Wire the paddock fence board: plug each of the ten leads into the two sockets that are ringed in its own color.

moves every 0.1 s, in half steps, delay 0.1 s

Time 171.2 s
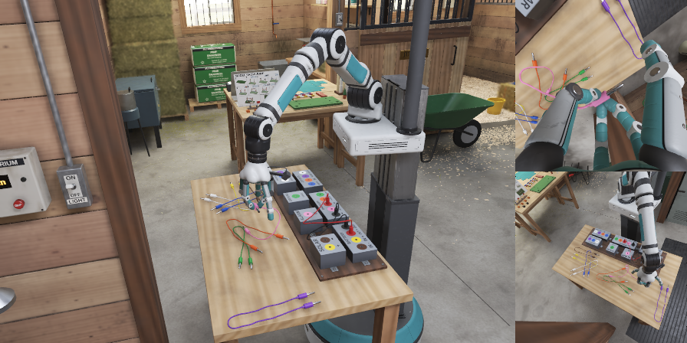C525 R490658513492599492403490477009t500486645i589471645m506510645r494510644l411471645e554547583

R517590464507490495500
R515594469505492496500
R512596473505492496500
R512596477503492497500
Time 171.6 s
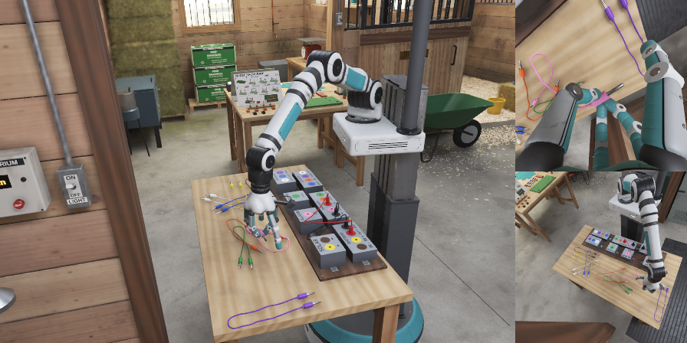C525 R493679505497600497405496470009t500486645i589471645m506510645r494510644l411471645e551565573

R511596480503492497500
R509596485503494497500
R508596488502496499500
R505590491500496500500
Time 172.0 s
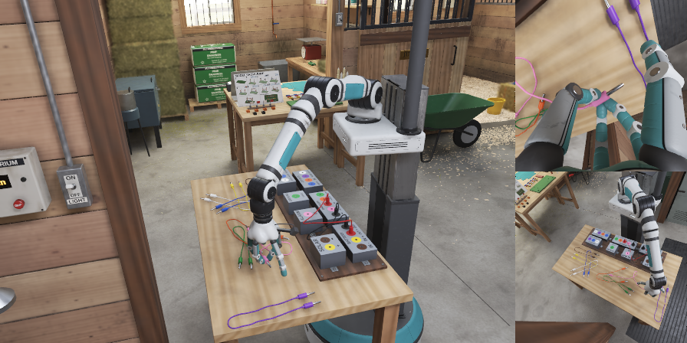C525 R495698501500600500406500465009t500486645i589471645m506510645r494510644l411471645e549580569

R505578496500496500500
R504558500
R504538500
R503524501
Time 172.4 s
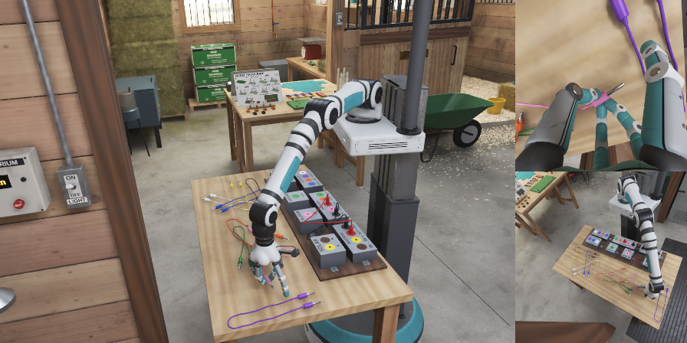C525 R495717499500600500407500463009t500486645i589471645m506510645r494510644l411471645e548599567

R501516502
R501506502
hold
hold
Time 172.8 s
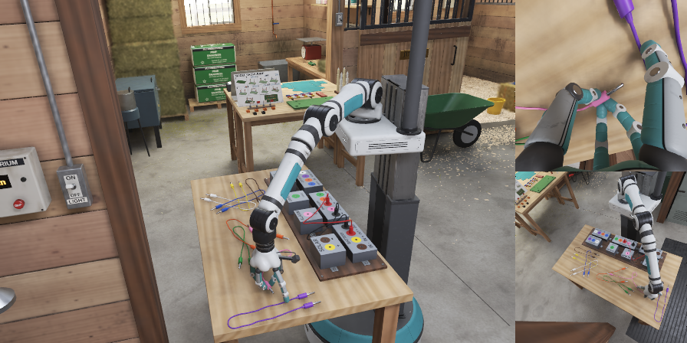C525 R495720499500600500407500463009t500486645i589471645m506510645r494510644l411471645e548601567

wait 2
R503496501
hold
R501496502
R501496502
hold
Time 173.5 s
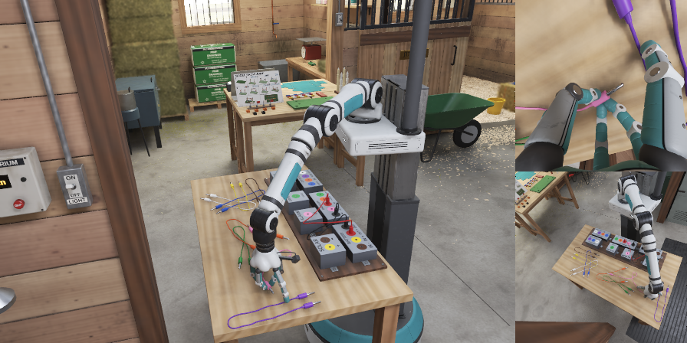C525 R495720499500600500407500463009t500486645i589471645m506510645r494510644l411471645e548602567

hold
Rt500516490m492488491r508488491
Rt500499500m500499500r500499500
Rm500501500r500501500
hold
Rt500501499m500501499r500501499
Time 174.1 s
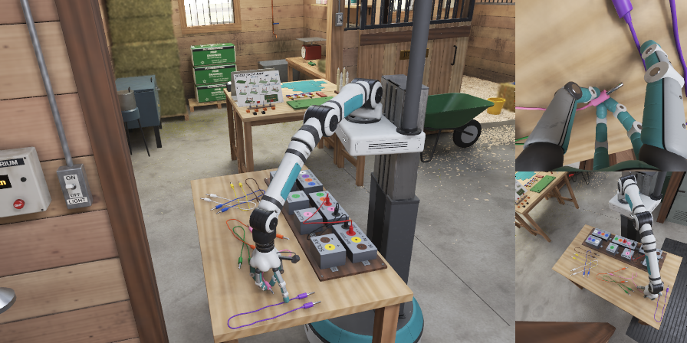C525 R495720499500600500407500463013t500484645i589471645m507512646r493512645l411471645e548602567

Rt500500499m501500499
Rt500496499i502499499m503504499r497503499l498500499
Rt500489500i512496493m508510500r494507501l489496494
Rt500485501i516495491m511513501r492510502l487496492
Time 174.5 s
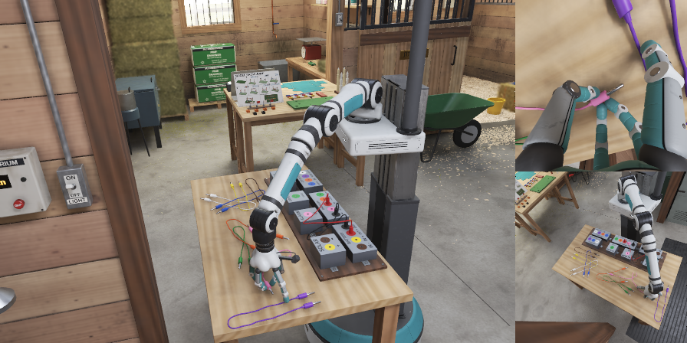C525 R495720499500600500407500463017t500482645i590471645m508513645r491514644l410471644e548602567

Rt500490502i516495490m508509502r493509502l487496492
Rt500496501i513496490l488496491
Ri508497493
Ri506498495l493497494
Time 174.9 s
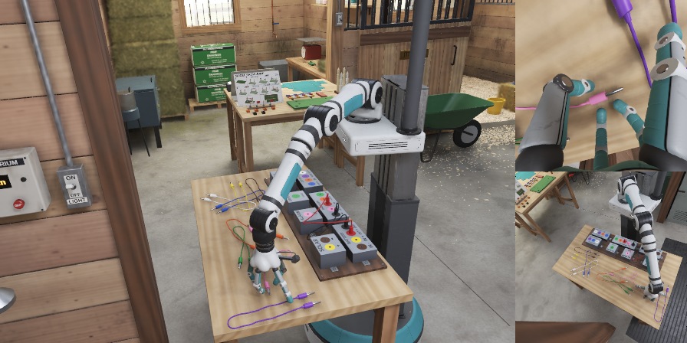C525 R495720499500600500407500463042t500470646i608465634m517524646r484523646l394466635e548602567

Rr499500500l495498496
R503492503i502499498r499500500
R503486503l498499498
R503464501l499500499
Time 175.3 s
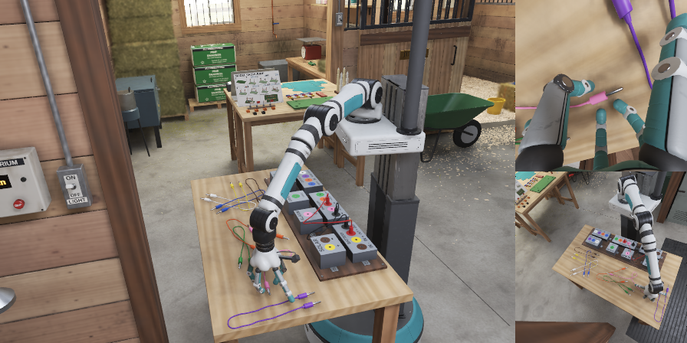C525 R495719499500600500407500463043t500470646i612464630m517524647r483523646l388463630e548601567

R502436504i502499498
R501412502
R502408504
R503430503i501500499
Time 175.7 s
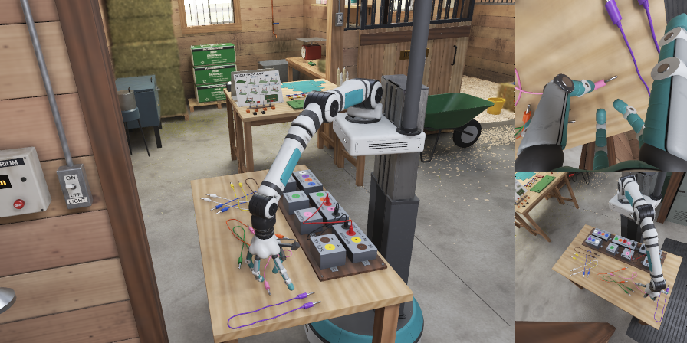C525 R495705499500600500407499463043t500470646i613463629m517524647r483523646l388463629e549589567

R503466503
hold
hold
hold
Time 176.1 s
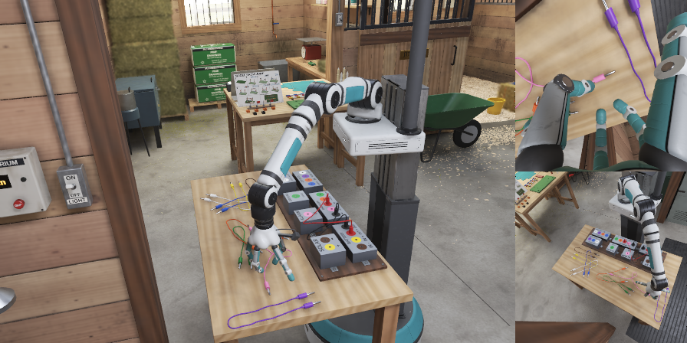C525 R495699499500600500407500463043t500470646i613463629m517524647r483523646l388463629e549582568

hold
Rt500504501i496501504m500500501r500500501l503501504
Rt500515501i481507515m499499504r501500504l523509517
Rt500535496i445521527m498497506r503498506l554522527
Rt500546487i427528524m497497507r505498507l574530523
Rt500538485i431526513m497497505l567527512
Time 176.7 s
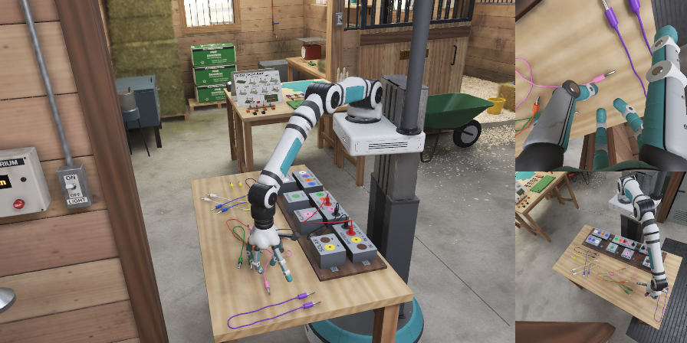C525 R495699499500600500407500463028t500493647i584474649m517524652r483524652l417476649e549582568

Rt500521488i455517502
Rt500507495
Rt500501500i491503498m498498499r501498500l509503498
Rt500494505i489502491m495493492r505491491l511502491
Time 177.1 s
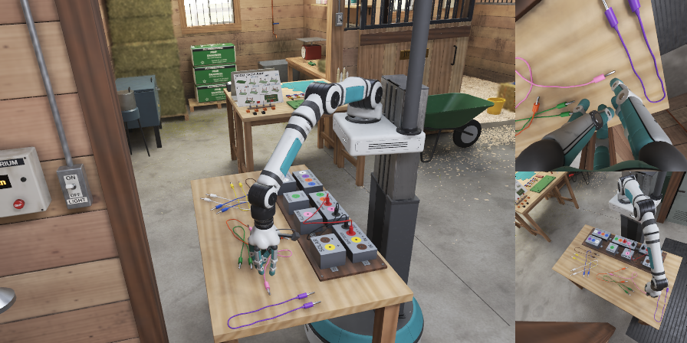C525 R495699499500600500407500463033t500522633i528496656m515521656r487522655l471497656e549582568

Rt500488508i493499475m498496476r501495476l507498475
Rt500484510i500496459m502502460r497501460l503495460
Rt500484510i507494464m505507464r495506464l493493462
Rt500487508l490494476
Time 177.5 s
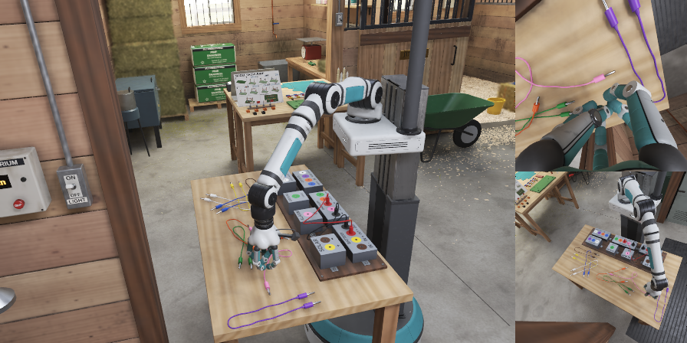C525 R495699499500600500407500463020t500517636i516497633m513514635r488514635l484497633e549582568

Rt500494503m503505488r497505489
Rt500496502i504499497r498503495
Rt500496502i502500497l498499499
R502496504501494506500l499500499
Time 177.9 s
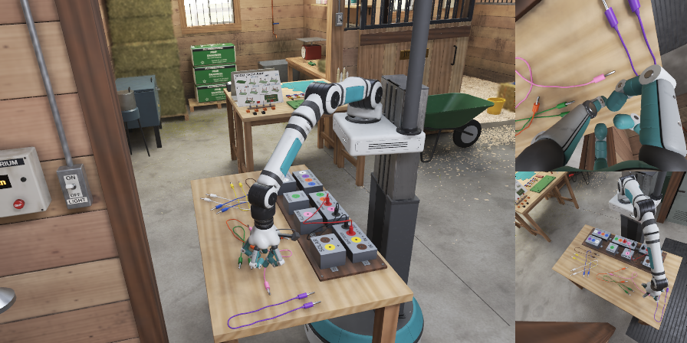C525 R495699499500600500407500463021t500503645i524492611m516521609r485521610l475492609e549582568

R502494506503486518500i501500498
R505494507504480524500
R506496508505478526500
R502498510503476527500
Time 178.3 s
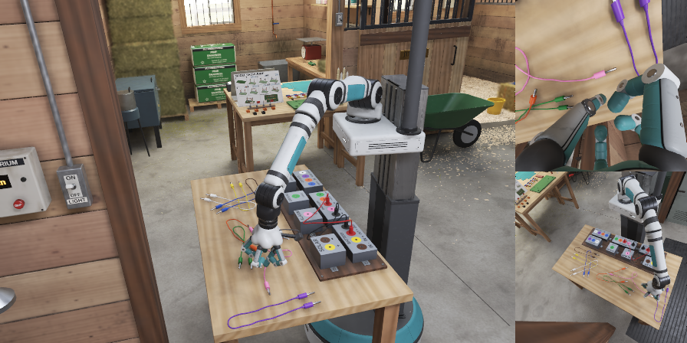C525 R495698499489599501411491455020t500500647i526492608m516521608r484521608l474492608e552578567

R502500510502474525500
R503502512501472522500
R503502512498472520500
R502502510497472519500
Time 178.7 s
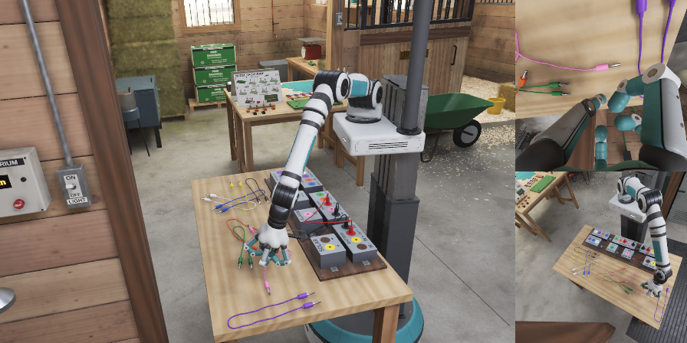C525 R495699501469595498427475436020t500500647i526492608m516521608r484521608l474492608e557570566

R502504510496470515500
R500504511492468512500
R501504513491468510500
R501504513491466508500
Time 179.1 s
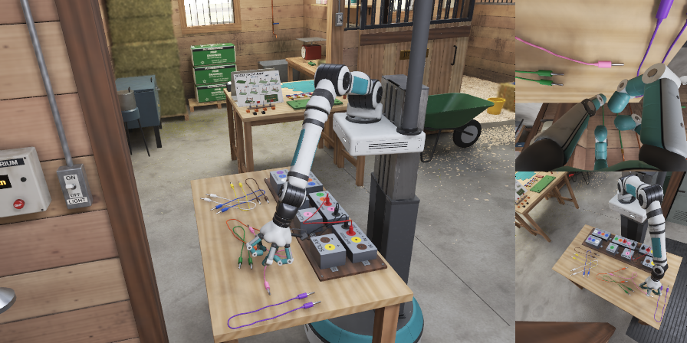C525 R494700503461591487444466424020t500500647i526492608m516521608r484522608l474492608e557566568

R500506511491466504500
R500508511489468500500
R498506510488468498500
R500506509488468497500
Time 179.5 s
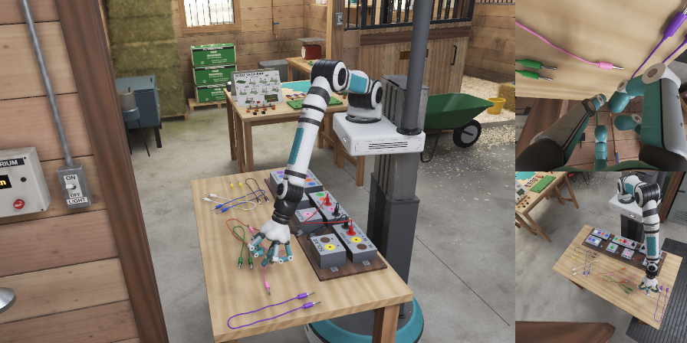C525 R494702504463589471466459416020t500500647i526492608m516521608r484522608l474492608e554564571

R500506509487466495500
R500508509488466492500
R501508508489468490500
R501508508491468489500
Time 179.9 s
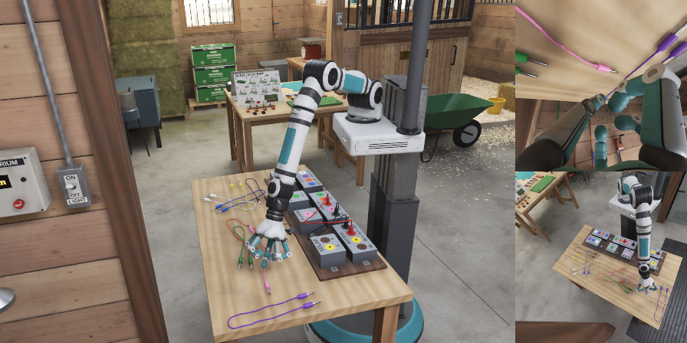C525 R494703505476586455486451414020t500500647i526492608m516521608r484522608l474492608e548565576

R501508508492468491500
R499508507493466490500
R500508504493466490500
R499506503496466491500
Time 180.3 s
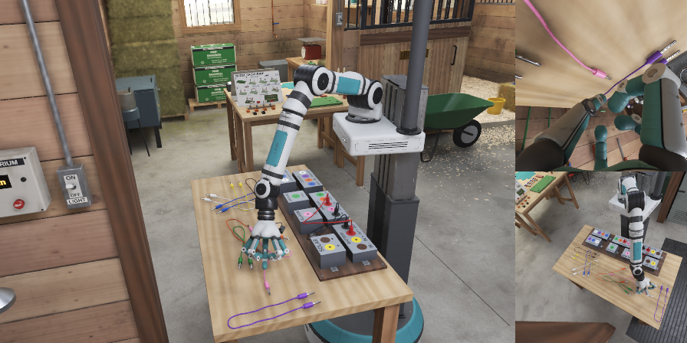C525 R494706505495584447503447415020t500500647i526492608m516521608r484522608l474492608e541570580

R499506503499466494500
R501504502500474496500
R502502504501488497500
hold
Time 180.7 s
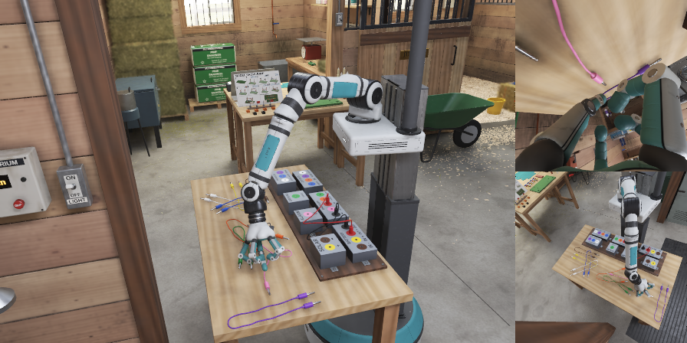C525 R494708506513584447520445419020t500500647i526492608m516521608r484522608l474492608e537577581

hold
R501496502498500501500
hold
hold
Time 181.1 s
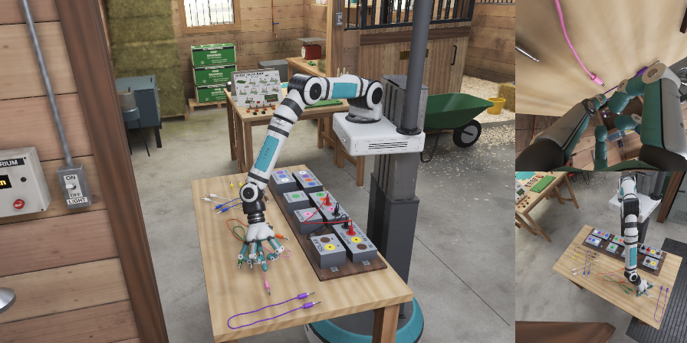C525 R494708506513584447521445419020t500500647i526492608m516521608r484522608l474492608e537577582

Rt500513488
Rt500518483
Rt500517482
Rt500513481
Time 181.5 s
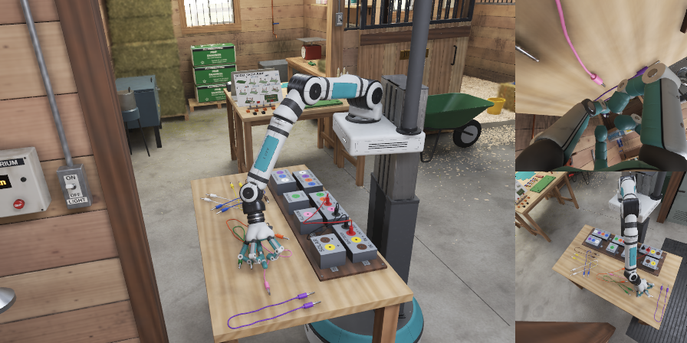C525 R494708506513584447521445419029t500514634i526492608m516521608r484522608l474492608e537577582

Rt500509482
Rt500507482
Rt500504482
Rt500503486
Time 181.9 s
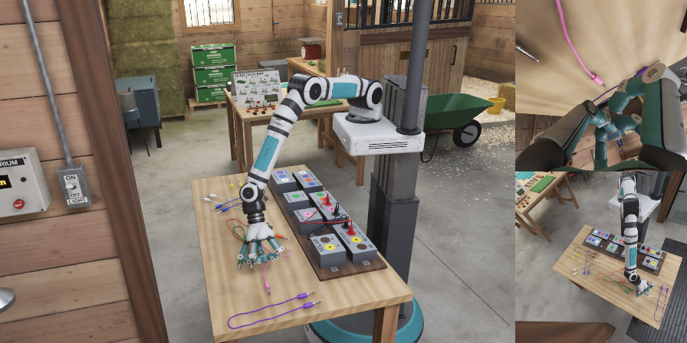C525 R494708506513584447521445419038t500527609i526492608m516521608r484522608l474492608e537577582

hold
hold
Rm495494503r505494503
Rt500500499
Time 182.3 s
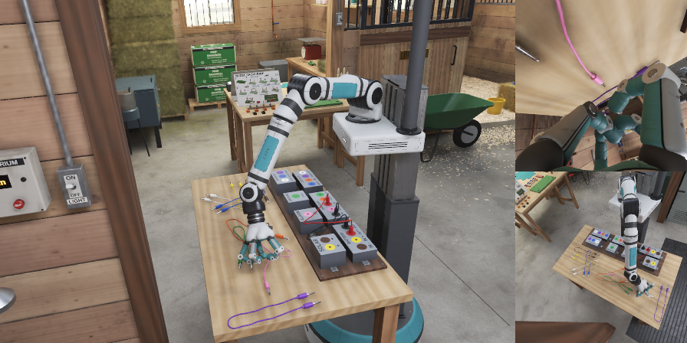C525 R494708506513584447521445419038t500528601i526492608m516521609r485521609l474492608e537577582

Rm495494502r505494502
Rm496495503r504495503
Rm497497504r502497504
Rm498498504r502498504
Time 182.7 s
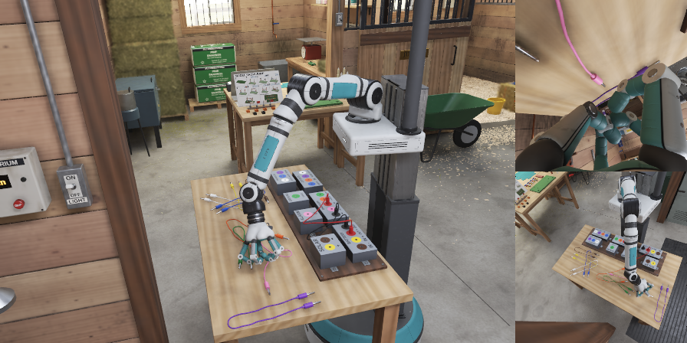C525 R494708506513584447521445419028t500528600i526492608m511515613r489515613l474492608e537577582

Rm499500505r500499505
Rm501500506r500500505
Rm501501506r499501506
Rm501501506r499502506
Rm501502506r499502506
Rm501502506r499502506
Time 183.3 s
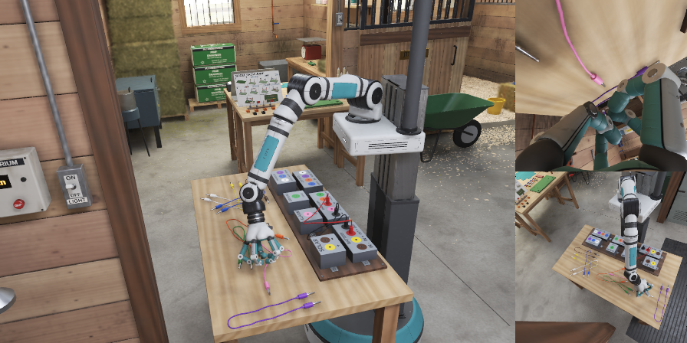C525 R494708506513584447521445419028t500528600i526492608m511515622r489515622l474492608e537577582

Rm495493501r505493501
Rm500499504r500499504
Rm501501505r499501505
Rm503504506r497504506
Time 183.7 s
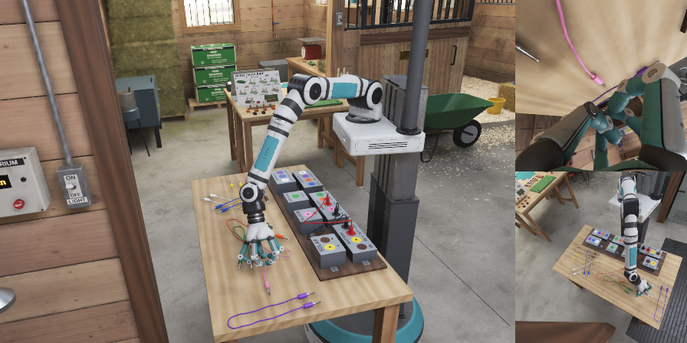C525 R494708506513584447521445419025t500528600i526492608m510513628r490513628l474492608e537577582

Rm503504506r497504506
Rm502504505r498503505
Rm503504505r498504505
Rm503504505r498504505
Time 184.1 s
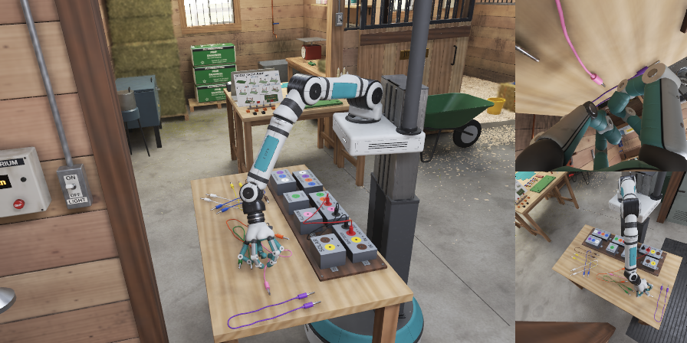C525 R494708506513584447521445419033t500528600i526492608m513518635r487518635l474492608e537577582

Rm503503505r497504505
Rm502503505r497504505
Rm503504504r497504505
Rm503504504r497504504
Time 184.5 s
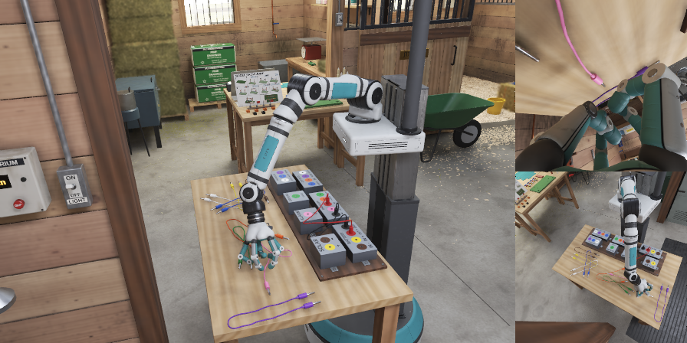C525 R494708506513584447521445419040t500528600i526492608m517523642r484523641l474492608e537577582

Rm503505504r497504504
R503502501m502503503
R503530501m501502502r498502502
R503558501500502500500m501501501
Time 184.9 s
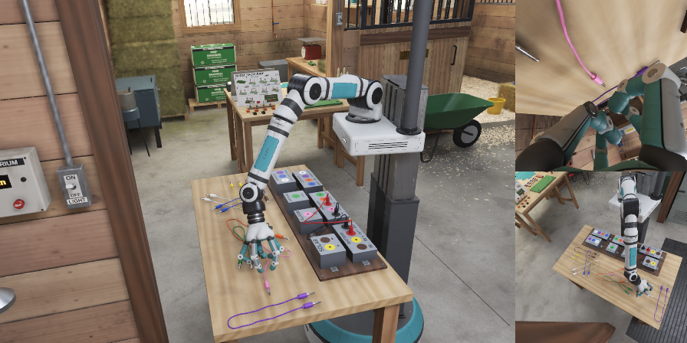C525 R494708506513584447521445419047t500528600i526492608m520527646r481527646l474492608e537578581

R503564503
R501548502
R501530502
R502518504
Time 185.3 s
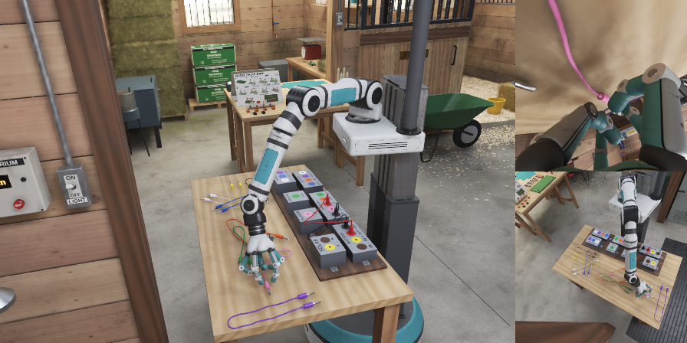C525 R494721506513584447520445419049t500528600i526492608m520528647r480528646l474492608e535588580

R503508503
hold
hold
hold
